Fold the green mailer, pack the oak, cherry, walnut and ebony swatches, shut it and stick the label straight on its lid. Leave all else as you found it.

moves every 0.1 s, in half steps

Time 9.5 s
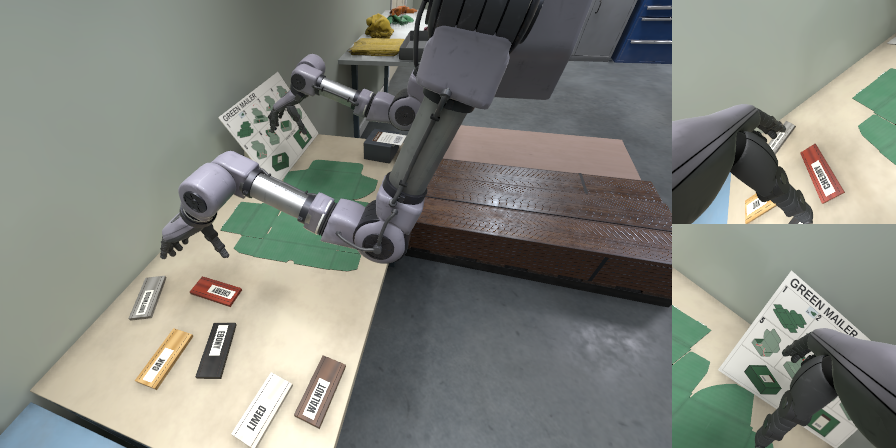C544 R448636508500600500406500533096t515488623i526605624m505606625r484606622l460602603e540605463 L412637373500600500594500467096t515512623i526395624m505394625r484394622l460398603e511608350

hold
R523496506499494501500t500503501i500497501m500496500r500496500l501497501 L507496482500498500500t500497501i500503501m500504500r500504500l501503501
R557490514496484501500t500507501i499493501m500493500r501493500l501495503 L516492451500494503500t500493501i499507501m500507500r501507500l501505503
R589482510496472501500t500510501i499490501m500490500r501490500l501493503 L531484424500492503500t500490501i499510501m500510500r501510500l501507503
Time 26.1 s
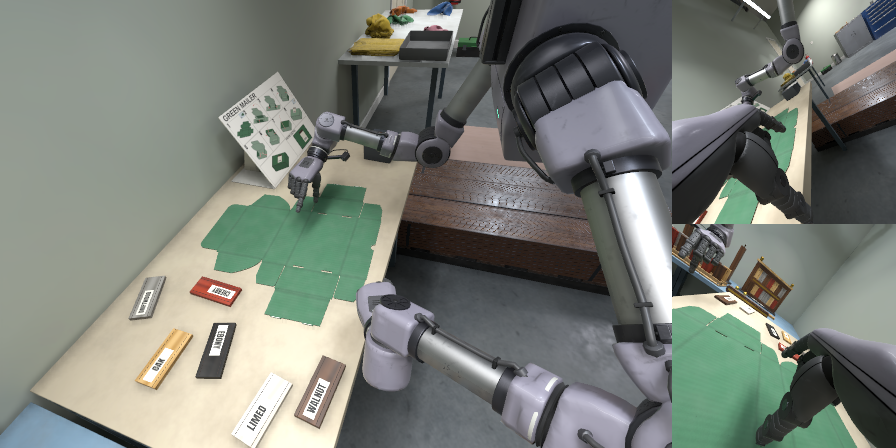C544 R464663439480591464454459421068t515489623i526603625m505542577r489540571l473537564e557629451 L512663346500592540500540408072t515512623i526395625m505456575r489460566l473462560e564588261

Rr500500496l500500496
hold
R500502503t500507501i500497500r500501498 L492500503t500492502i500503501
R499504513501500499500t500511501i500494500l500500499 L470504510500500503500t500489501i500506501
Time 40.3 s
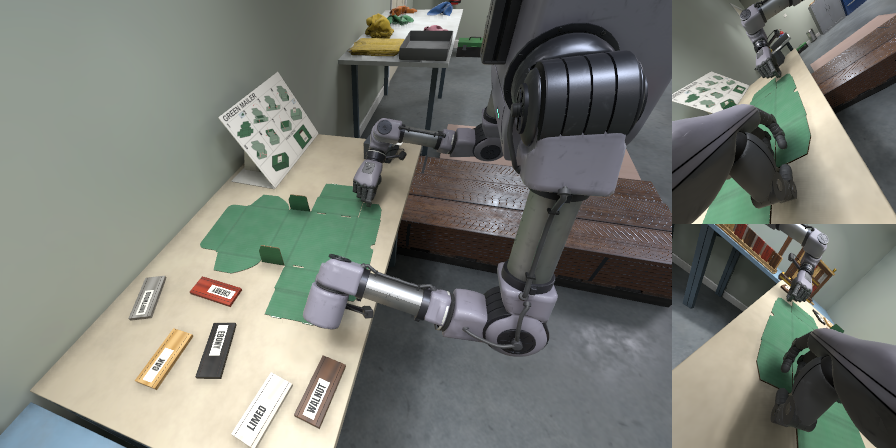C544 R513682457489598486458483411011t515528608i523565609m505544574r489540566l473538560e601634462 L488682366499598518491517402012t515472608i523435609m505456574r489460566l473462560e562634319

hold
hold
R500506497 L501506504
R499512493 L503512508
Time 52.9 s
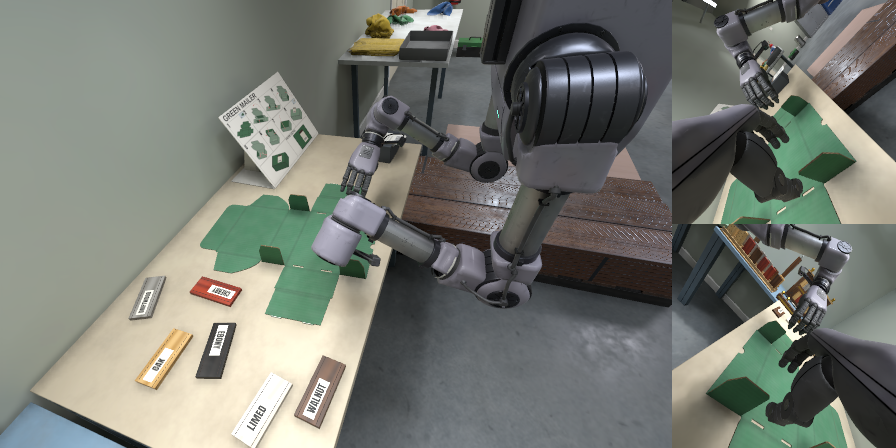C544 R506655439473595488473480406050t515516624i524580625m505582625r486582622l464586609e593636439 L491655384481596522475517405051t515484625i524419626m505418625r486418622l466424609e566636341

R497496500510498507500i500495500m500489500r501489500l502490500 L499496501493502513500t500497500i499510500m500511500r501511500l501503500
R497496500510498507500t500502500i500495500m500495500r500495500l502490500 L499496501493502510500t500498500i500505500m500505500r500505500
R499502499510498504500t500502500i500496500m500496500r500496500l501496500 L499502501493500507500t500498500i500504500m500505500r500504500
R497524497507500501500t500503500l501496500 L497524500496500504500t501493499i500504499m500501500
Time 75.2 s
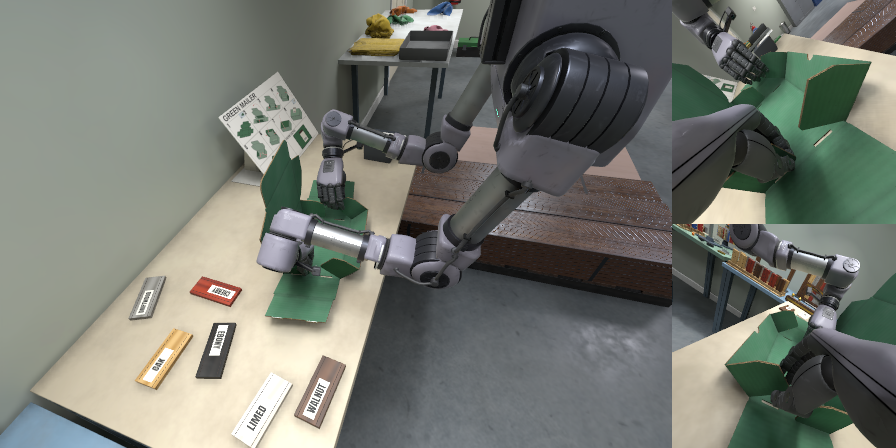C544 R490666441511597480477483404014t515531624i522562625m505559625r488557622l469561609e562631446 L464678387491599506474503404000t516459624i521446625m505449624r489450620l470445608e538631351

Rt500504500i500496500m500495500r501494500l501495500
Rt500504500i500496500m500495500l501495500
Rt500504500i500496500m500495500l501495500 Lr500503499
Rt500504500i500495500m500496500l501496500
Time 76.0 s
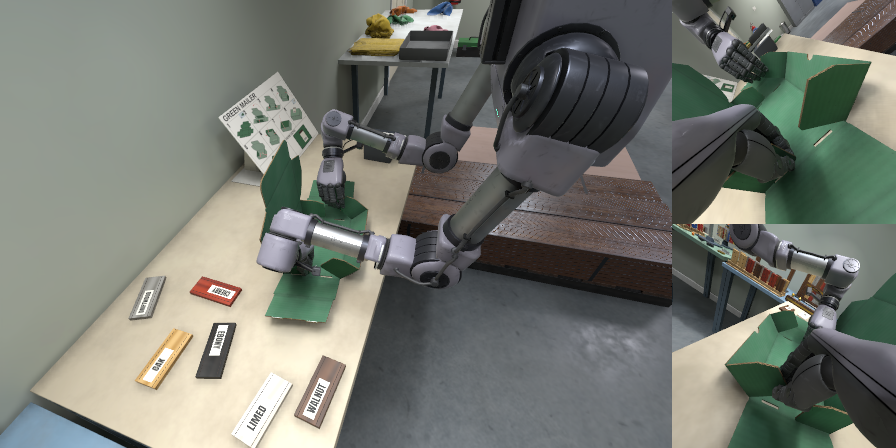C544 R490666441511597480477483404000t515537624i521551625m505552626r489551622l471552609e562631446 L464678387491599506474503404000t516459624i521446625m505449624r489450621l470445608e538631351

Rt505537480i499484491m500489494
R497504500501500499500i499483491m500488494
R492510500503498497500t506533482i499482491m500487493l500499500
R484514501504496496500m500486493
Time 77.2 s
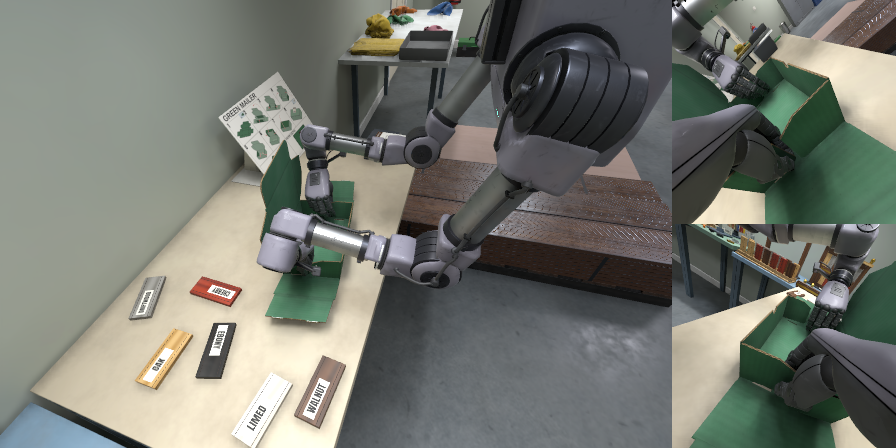C544 R482675442521598492483495402000t514541623i521552625m505554627r489547622l472547608e548624444 L464678387491599506474503404000t516459624i521446625m505449624r489450621l470445608e538631351

R497518500
R497514500
hold
hold
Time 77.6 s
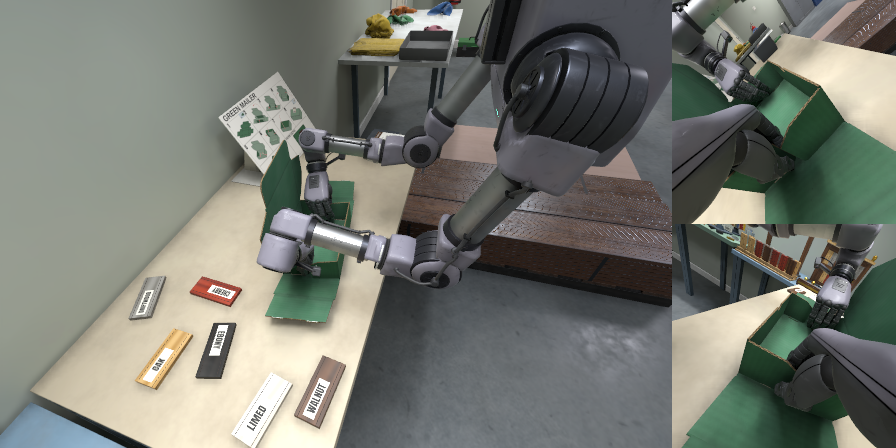C544 R481677442520598493483496402000t514541623i521552625m505553627r489547622l472547608e547624444 L464678387491599506474503404000t516459624i521446625m505449624r489450621l470445608e538631351

Lt504465481i498520490m500512494r500502500
hold
L504508499501498504500
Rt506531484m500483490 L506508497503496517500
L508506497504496527500r500503499
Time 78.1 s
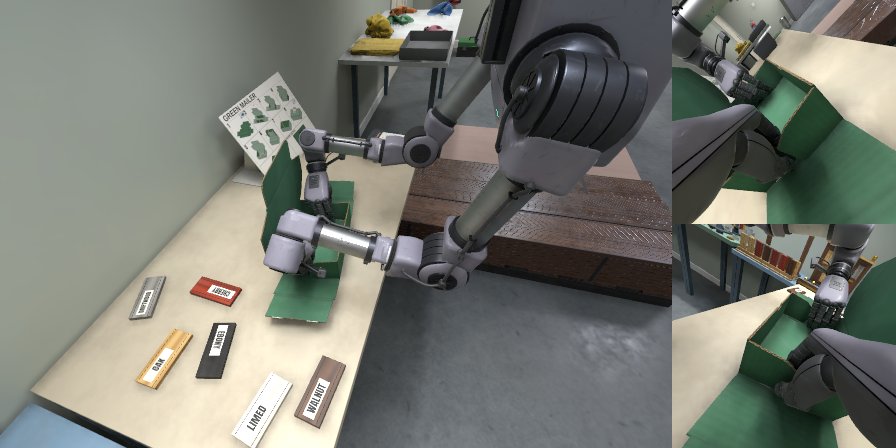C544 R481677442520598493483496402000t514541623i521552625m505553627r489547622l472547608e547624444 L464678387482598507475502403000t515459624i521446625m505448624r489450622l470445608e541632350

L507506499504496530500
L507506499504494533500r500505498
Rm500482489 L507504499504494535500
L506504497503494534500
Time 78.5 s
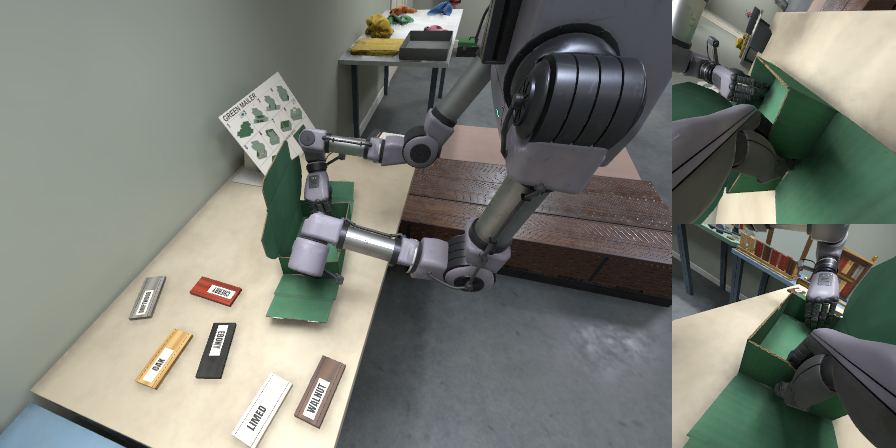C544 R481677442520598493483496402000t514541623i521552625m505553627r489547622l472547608e547624444 L465679387459591509479500402000t515459624i521446625m505448625r489449622l470445608e554634350

L506504497504494535500
L504504499506496534500m500514492r501507497
L506502497507496535500
L503502497504496533500
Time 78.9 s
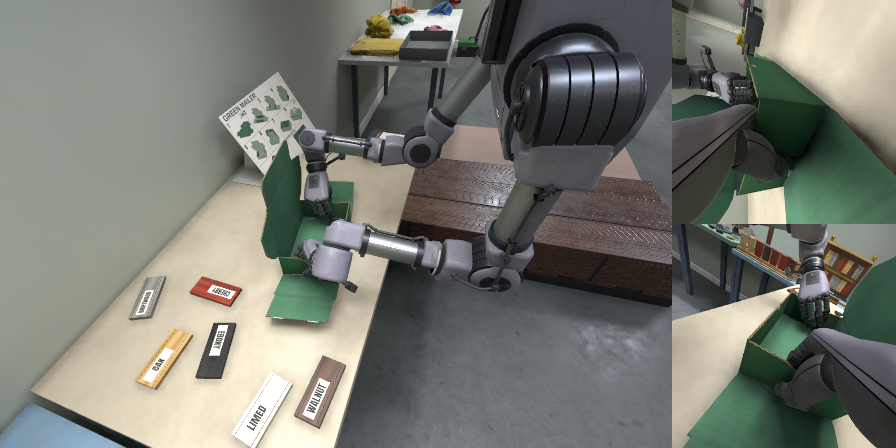C544 R481677442520598493483496402000t514541623i521552625m505553627r489547622l472547608e547624444 L465679386439578511482499402000t515459624i521447624m505448625r489448623l470445608e566635350

L503502497503498528500
L501502499504500521500r501509496
hold
hold
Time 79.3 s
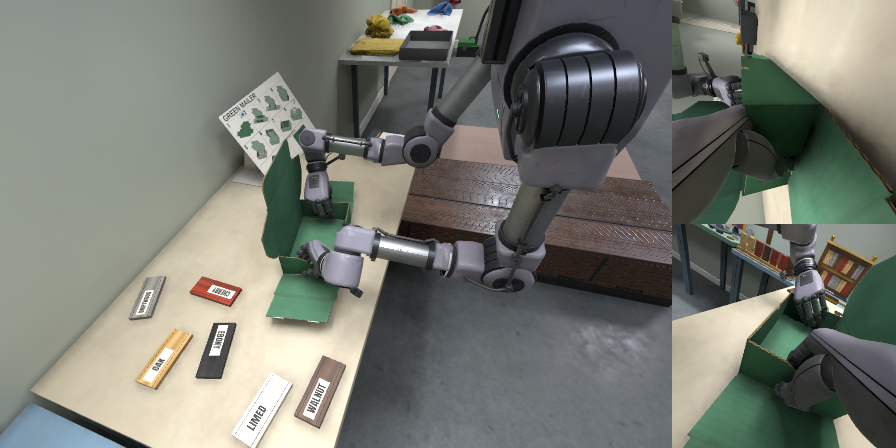C544 R481677442520598493483496402000t514541623i521552625m505553627r489547622l472547608e547624444 L465678386431571511482499402000t515459624i521447624m505448625r489448623l470445608e571635349

Rt507530484m500482488
hold
R501504499t503516493i499491496m500490494 L499504499
R501500499t499500500i500500501m500500501 L499506499
R501498499i500501500m500501500r500501500l500501500 L499508499
R501494499t500500499m500501500 Li499518491r501510495
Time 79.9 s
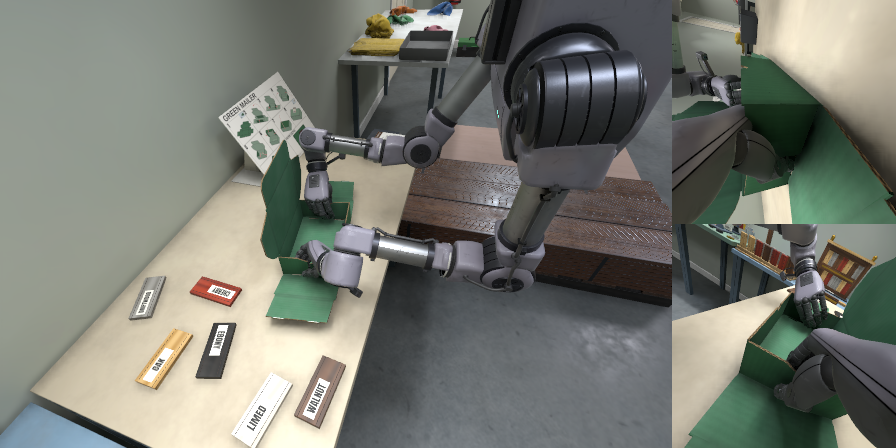C544 R481677442520598493483496402001t514539623i521554625m505555627r489548622l472547608e547624444 L465679386431571511483499402000t515459624i521447624m505448625r489448623l470445608e571635349

R501490499500500506500t500500499i500501499m500501499r500502500l500502500 L499510499
R503484500500502517500r500502500 L499512499
R503476503500502525500t501496500i500505499m500505499r500505500l499505500
R501466507500502531500t501490501i501509500m500509499r499508500l498512501
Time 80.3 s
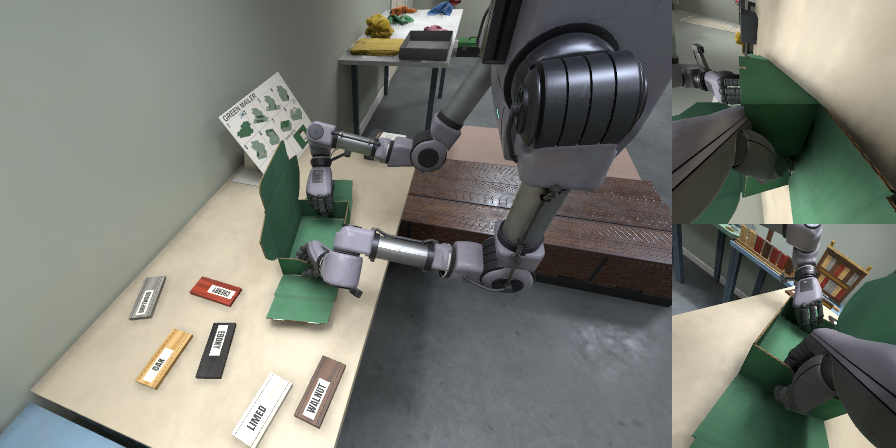C544 R481673442507599493482494402006t514536623i521557624m505558626r489552622l471551608e552626443 L465679386431572511483499402000t515459624i521447624m505448625r489449623l470445608e571635349

R496456510499502535500t501488501i501511500m500511499r499516500l497515501 L500512500
R494452511499502538500t500488501i501512501m500511500r498518500l497516501
R493452516499502538500t500489501i501511501m500511500r499512500l498511500
R489454517497502537500t500488501i501511501m500511500r499513500l497513500
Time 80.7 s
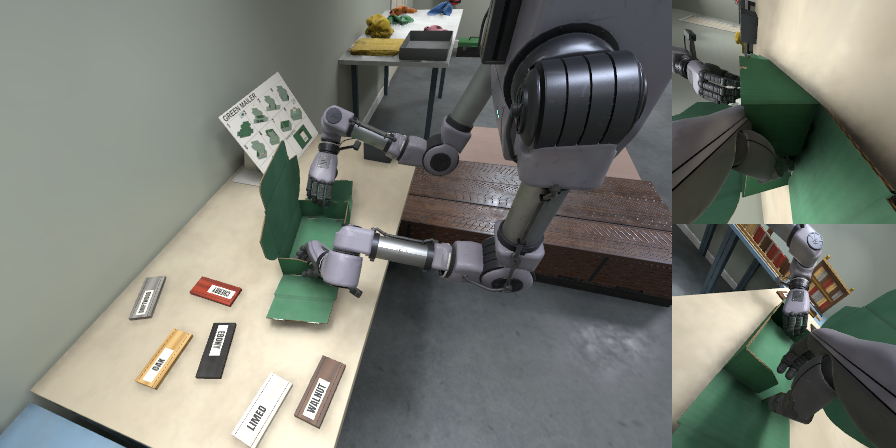C544 R479663445480598492483489402036t515521624i523572625m505572626r487570622l467569609e561630443 L465679386431572511483499402000t515459624i521447624m505448625r489449623l470445608e571635349

R492464531492502528500t500492500l498510500
R499480552484500516500t500496500
R507492575479500507500 Lt504466482i499517492m500515491r501510495
R513496589479500504500
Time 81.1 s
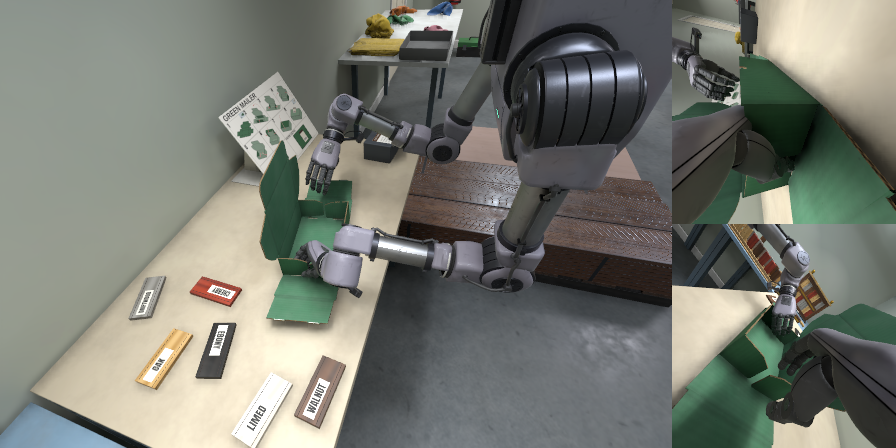C544 R478658456469593482484476404047t515515624i523577626m505578625r486578622l465578610e567631459 L465679386431572511483499402000t515459624i521447624m505448625r489449623l470445608e571635349

R517506596480500503500
R517518599483500503500
R514530588486500503500
R511540568486500503500
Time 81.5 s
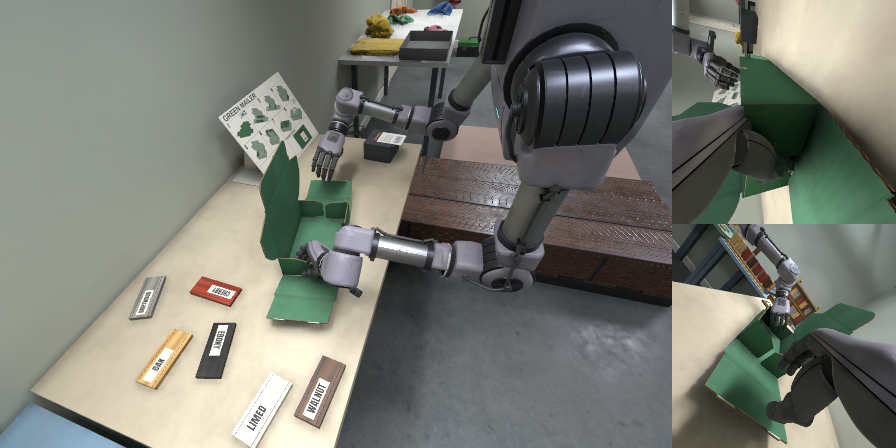C544 R481662475467590471485465408047t515515625i523577626m505578625r486578622l465578610e572626481 L465679386431572511483499402000t515459624i521447624m505448625r489449623l470445608e571635349

R508546545486502503500
R506546525489502503500
R503536511493500501500
R501518501
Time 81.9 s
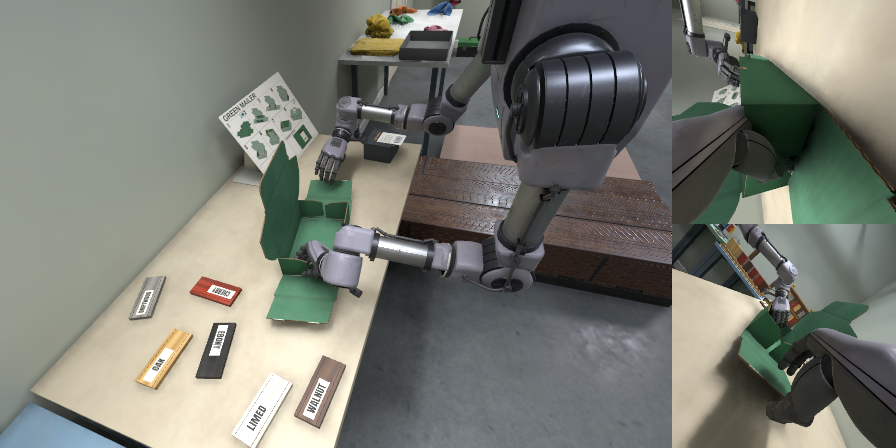C544 R482671480466587464485458411047t515515625i523577626m505578625r486578622l465578610e570623485 L465679386431572511483499402000t515459624i521447624m505448625r489449623l470445608e571635349

hold
hold
hold
R493512490500498500500
R484524479 L501510499501500507500i499516493r501511494
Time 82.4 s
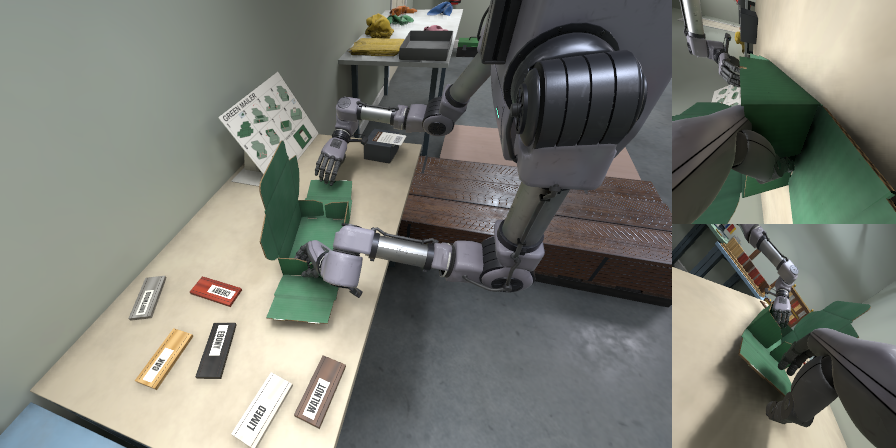C544 R482672479466587465486458410047t515515625i523577626m505578625r486578622l465578610e569623484 L465679386431572511483499401000t515459624i521448624m505448625r489449623l470445608e571635349

R483520460500498500500
R492506452 L501510499501502507500
R497492463499500499500 L501510501
R499482482494500500500
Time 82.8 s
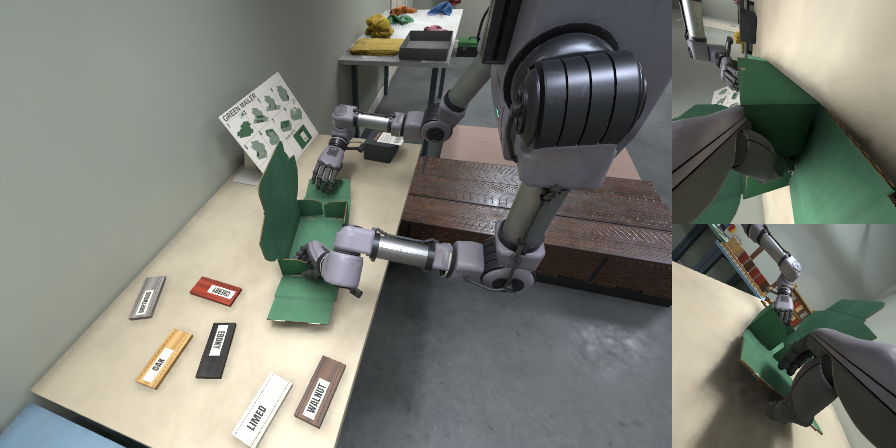C544 R479673471467587464486458410047t515515625i523577626m505578625r486578622l465578610e567625479 L465679386430571511483498402000t515459624i521447624m505448625r489450622l470445608e571635349

R499468490493500501500
R499456487490500501500
R496442476484500501500
R494434466480500503500
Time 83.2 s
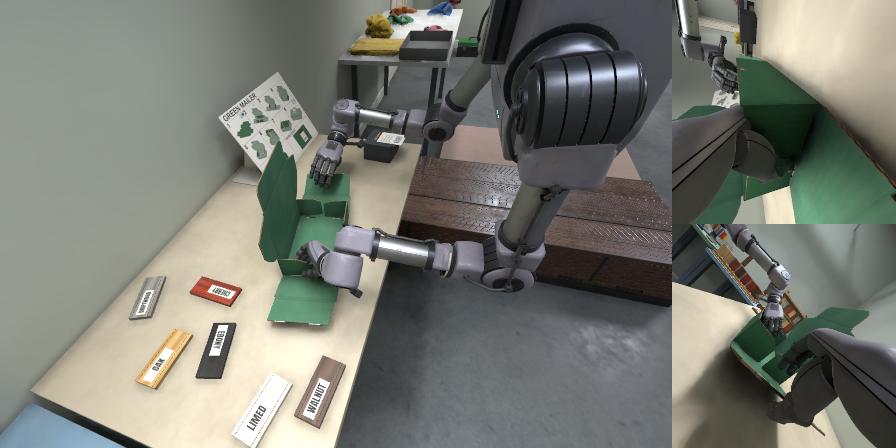C544 R479664467466584457487451414047t515515625i523577626m505578625r486578622l465578610e569626480 L465678386430571511483498402000t515459624i521447624m505449625r489450622l470445608e571635349

R496436456483500503500t501501500
R494442446487500501500
R490450439t501502500
R490458436 Li499515493r501507496
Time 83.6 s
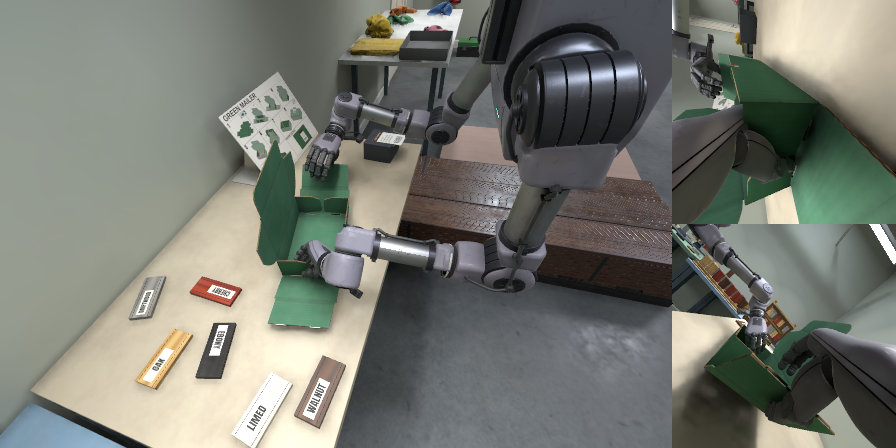C544 R477652457465579450487443419048t515514625i523577626m505578625r486578622l465578610e570627476 L465678386429570512483499402000t515460624i521447625m505449625r489452621l470445608e572635349

R492472441
R493480445499500501500t500503500 Lt504465482i499516492
R494488458
R499494479t500503500
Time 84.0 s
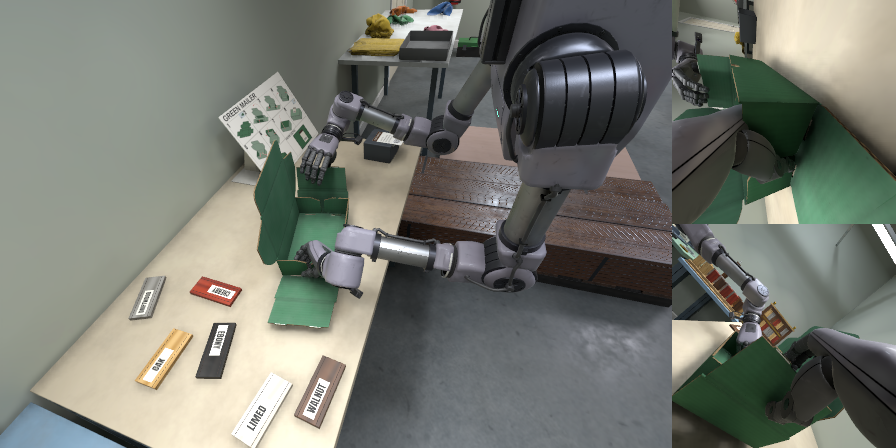C544 R475647446464579450487443419047t515515625i523577626m505578625r486578622l465578610e569630468 L465678386429570511483498402000t515460624i521447624m505449625r489452621l470445608e572635349

R504486516501498499500t500503499
R513478552503498500500
R517482591506500500500
R518500609
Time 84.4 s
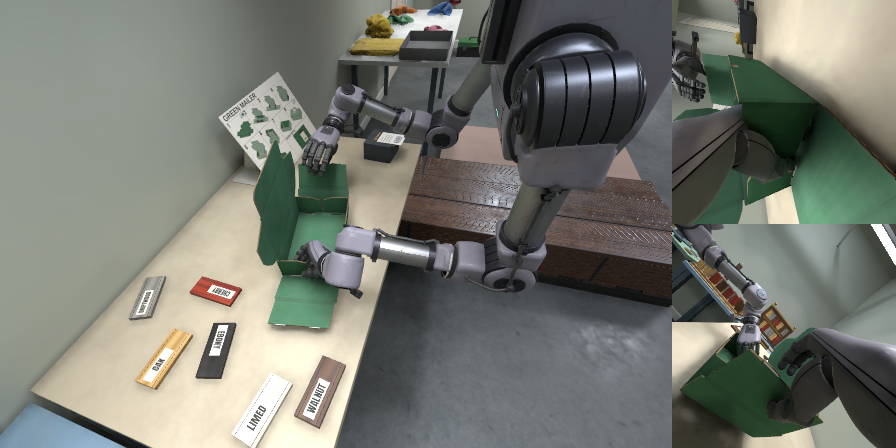C544 R477644455465580452488445417045t515517624i523577626m505578625r486578622l465578609e571627477 L465678386429569512483499402000t515460624i521447624m505449625r489452621l470445608e572635349

R517524619
R517546616t500499501
R517560602t500498501
R514564582
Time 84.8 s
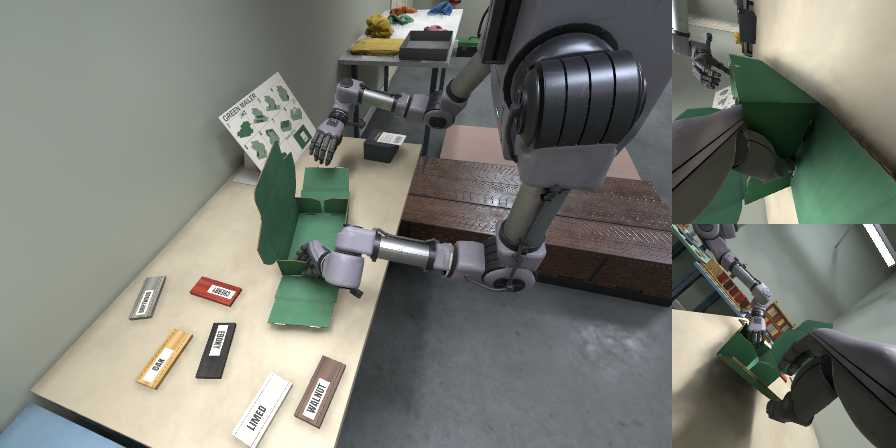C544 R481651479465580452488445417046t515517624i523577626m505578625r486578622l465578610e571620491 L465678386429570511483498402000t515460625i521447624m505449625r489452621l470445608e572635349

R508542545
hold
hold
hold
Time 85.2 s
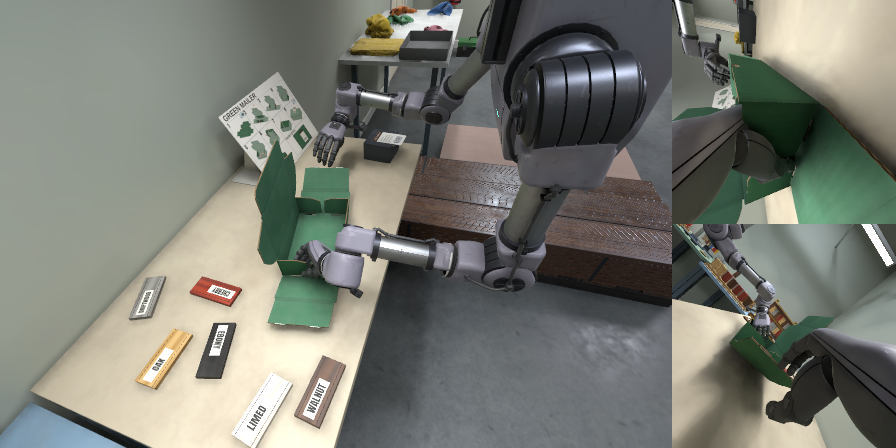C544 R482657484465580452488445417047t515516625i523577626m505578625r486578622l465578610e569618493 L465678386429570511483498401000t515460625i521447624m505449625r489452621l470445608e572635349

R499502510510498499500t500497500i500503500m500503500r500503500l499503500 L501512499501502504500
R497508520517498497500t500495500i501505500m500505500r500505500l499505500 L503512500503502508500
R496522504l499505500 L503514500503500508500
R496538482501500499500 L503514500503500508500
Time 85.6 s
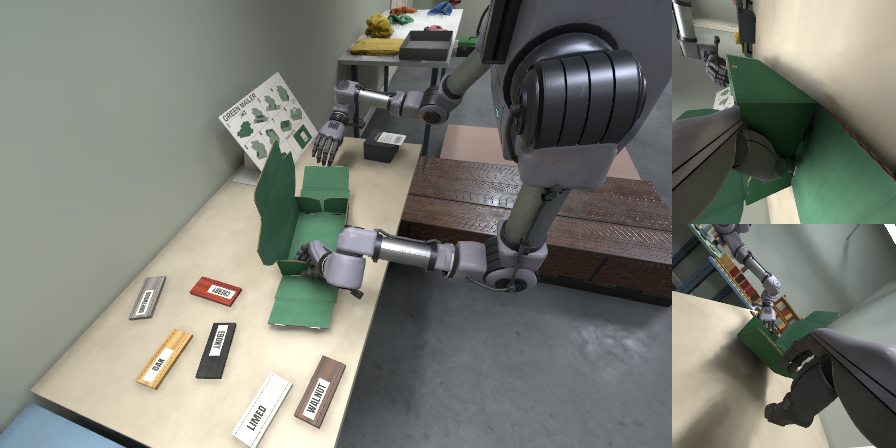C544 R481659487466584458488452413055t515512625i524582626m505582625r486582622l464583610e568618492 L465678386428568511483498401000t515460624i521447624m505449625r489452621l470445608e573634349

R497532466 L504514499503502508500
R496510459 Lt505462478i499518492m500510495r500504498
R497482452
R496460445
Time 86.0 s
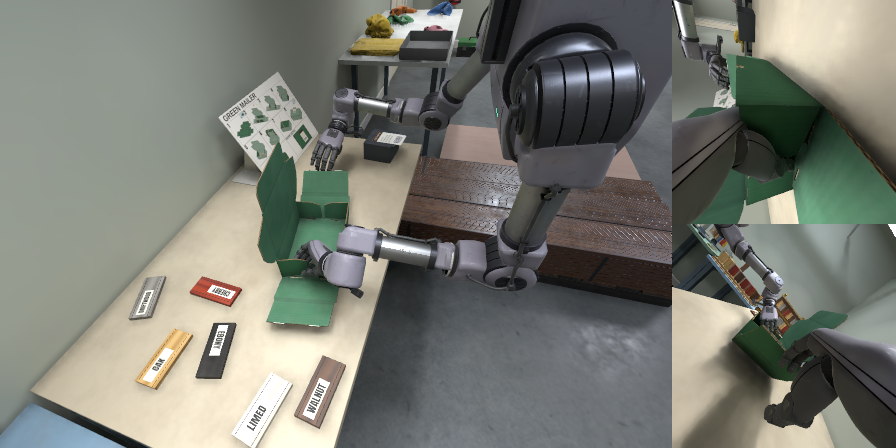C544 R480661479466584457488451414056t515511625i524582626m505582625r486583622l464584610e568621488 L465678386427568511484498401000t515458624i521446625m505448626r489451622l470445608e573634349

R494446435m500502500
R492446424 Lt505464480i498520490m500512493r501507497
R490454417
R490468414 L504514499
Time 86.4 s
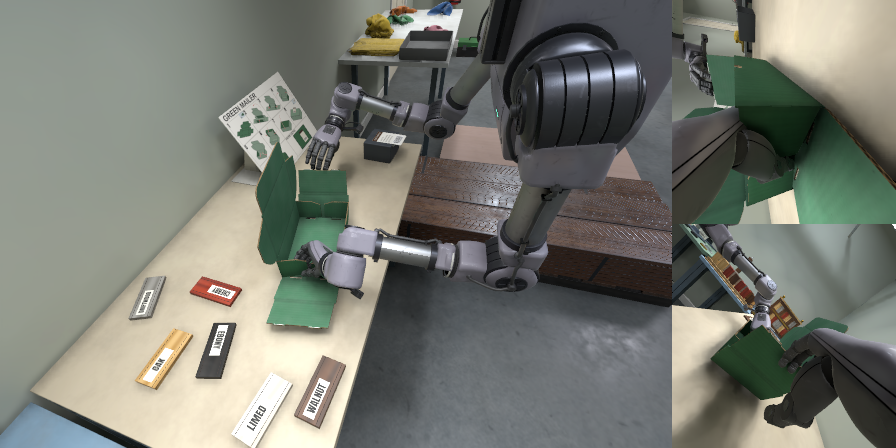C544 R478650464466584457488451414056t515511625i524582626m505583625r486583622l464584610e570625481 L465678386427568511483498401000t516458624i521446625m505448626r489451622l470445608e573634349

R492484421497500500500
R493494434496500501500
R497500460
hold
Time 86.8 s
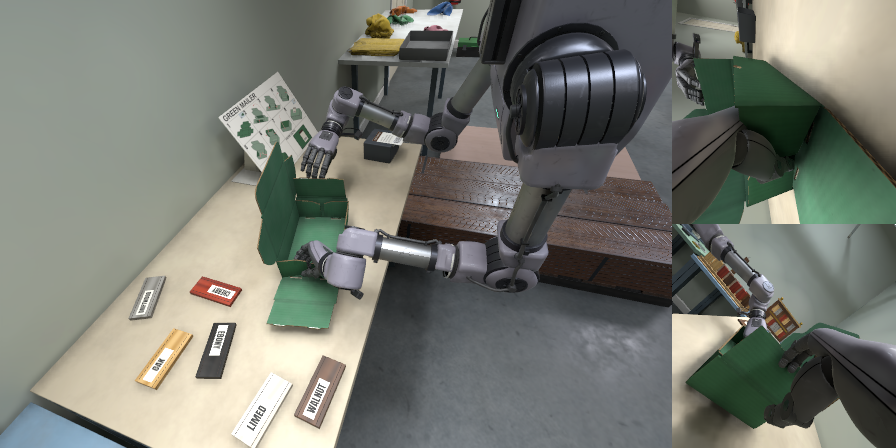C544 R476648451466583456488450415057t515511625i524582626m505584625r486583622l464584610e569629470 L465678386427568511483498401000t516458624i521446625m505448626r489451622l470445608e573634349

R501502499i500501500
Rm500499500
Ri500502500
hold
R503502500
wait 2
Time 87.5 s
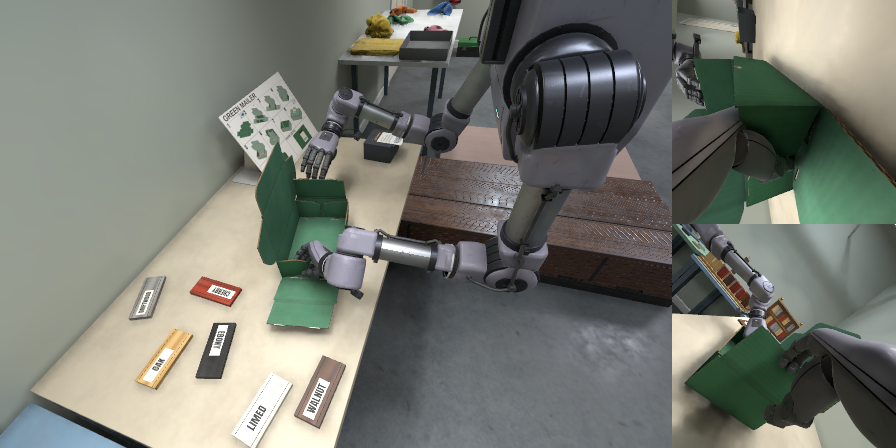C544 R476648451466583456488449415056t515511625i524582626m505583625r486583622l464584610e569629470 L465678386427568511483498401000t516458624i521446625m505448626r489451622l470445608e573635349

R499510482490500501500 L504518499501502504500
R496520465480500503500i500502500 L504520499
R496530456482498501500i500502499 L504520499501502504500t505463479i498519491m500511494
R496534459490500501500
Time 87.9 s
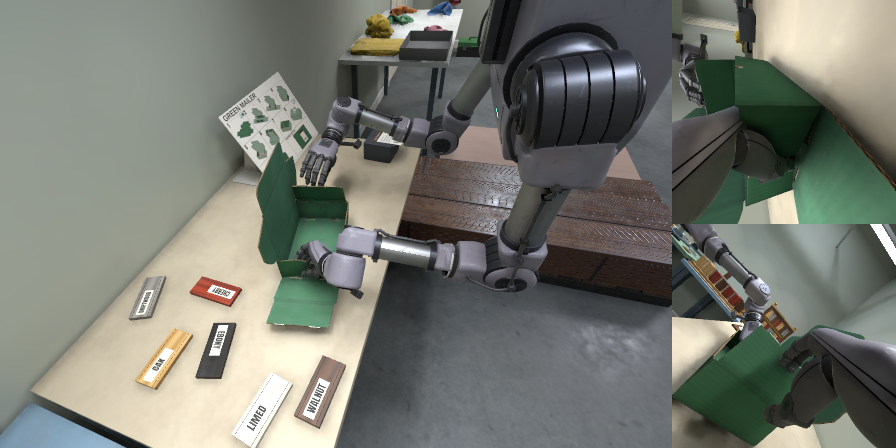C544 R475651445465578448489441420056t515511625i524582625m505583625r486583622l464584610e568630467 L465678386428568511484498401000t516459624i521446625m505449625r489451622l470445608e572634349

R496538465
R499542470500500500500
R497544480i500502501 L504516499
R497544489506500500500i500501501
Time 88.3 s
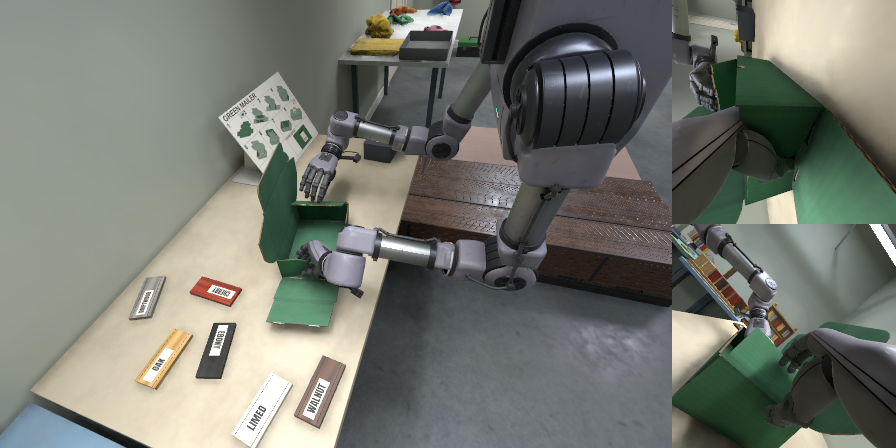C544 R474659439465577446489440421058t515511625i524585625m505583625r486583622l464584610e567631461 L465679386428569510484498401000t516459624i521446625m505448626r489451622l470445608e573634350

R497538492516500499500 L503512497
R500528492524500496500i500497500
R500516492i500495500 L504510496
R501506496507500499500
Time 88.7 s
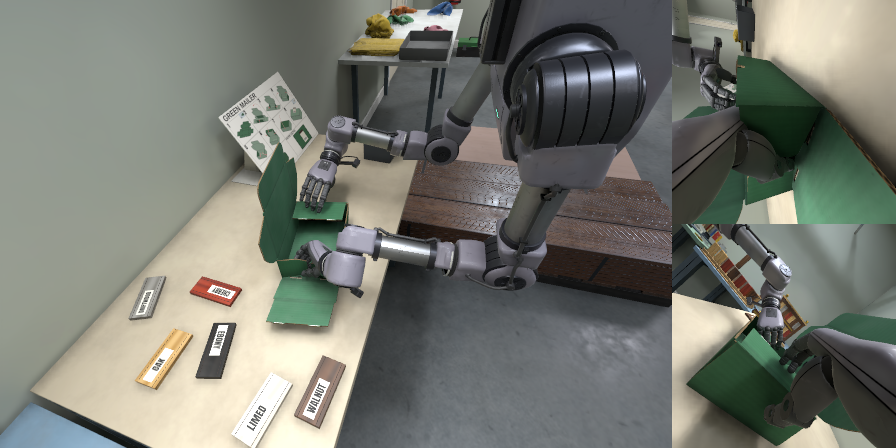C544 R474665438466583455489449415058t515511625i524586625m505583625r486583622l464584610e566631457 L465678386428568510484498401000t516458624i521446625m505448626r489451622l470445608e573634350

Ri500495500
L504512499
Ri500495500
hold
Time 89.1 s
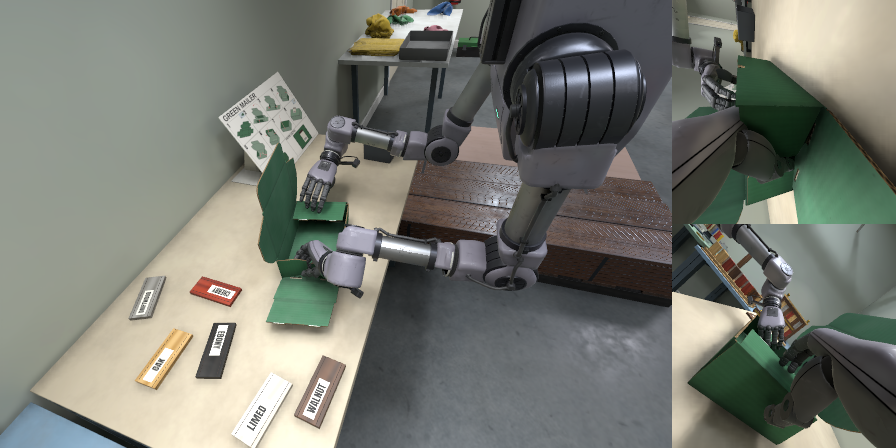C544 R474665438466583456489450414057t515511625i524584625m505583625r486583622l464584610e566631456 L465678386428568510484498401000t516458624i521446625m505448626r489451622l470445608e573634350

Ri500496500
hold
hold
R500512494514500497500t500501500i500498500m500499500r500498500l500499500
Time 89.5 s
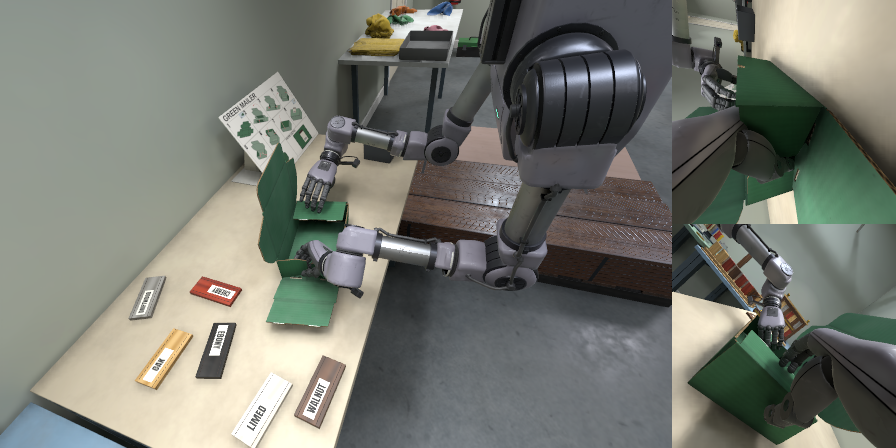C544 R474665438466583456489450414057t515511625i524583625m505583625r486583622l464584610e566631456 L465678386428568510484498401000t516458624i521446625m505448626r489451622l470445608e573634350

R500520492527498493500t500504500i500499500m500495500r500495500l501496500
R499524490531498489500i500500501l501496500
R499528493530498487500t500504500i500500501m500495500r500495500l501496500
R500530494525498489500t500504500i500499500m500499500r500495500l501496500
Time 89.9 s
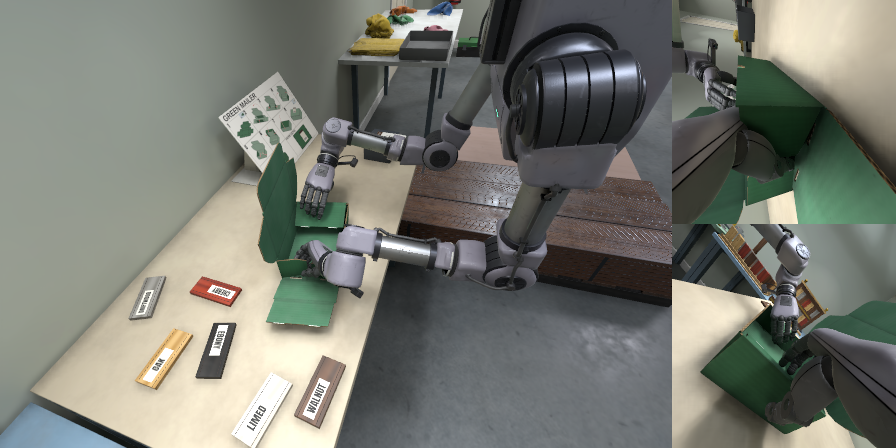C544 R473670438472592473487468406051t515514625i524583626m505579625r487577622l465579610e562631448 L465678386428568510484498401000t516458624i521446625m505448626r489451622l470445608e573634350

R501530496521498490500t500504500i500501499m500501500r500495500l501496500
R501526499518498490500t500504500m500501500r500494500l501496500
R501524499514498489500t500504500i500502500r500499500l501496500 L504510499503504503500
R501518499510498490500t500504500l501496500 L503508497503504500500
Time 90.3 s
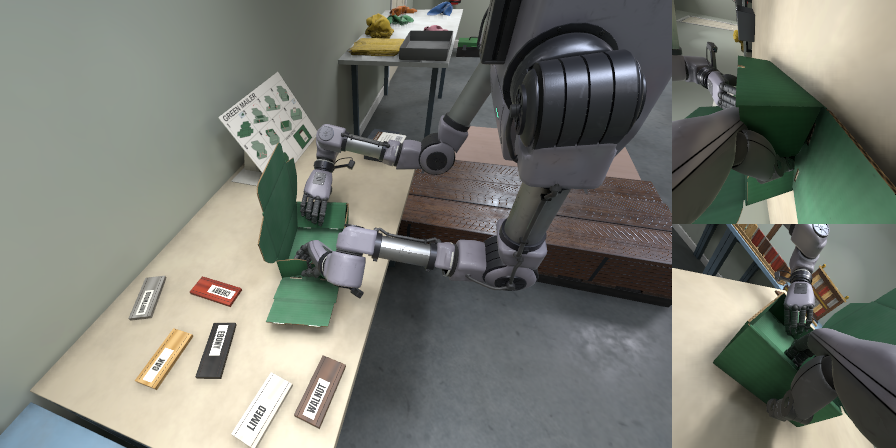C544 R473675438479597484487481403048t515519625i524584625m505580625r487574622l466574610e558629443 L465678386428569510484498401000t516458624i521446625m505448626r489451622l470445608e572634350

R501514501507498493500t500504500l501496500
R501510504503500494500t500505500l501496500 L504508499503502500500
R503506506t500504500l501495500 L504506499
R501504507500500497500t500504500l501495500
